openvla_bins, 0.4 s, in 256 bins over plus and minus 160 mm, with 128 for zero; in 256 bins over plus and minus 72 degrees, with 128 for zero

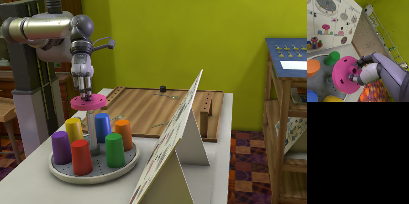R -185 -20 957, 3 94 35, 4 34 -94, 22, tips 14 21 105, 20 56 105, 5 55 105, -9 37 46. Base. Camera 1336, -4 -93 -37

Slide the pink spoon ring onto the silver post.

129 135 131 128 128 128 22 128 128 128 128 128 128 128 128 128 128 128 128 128 128 128
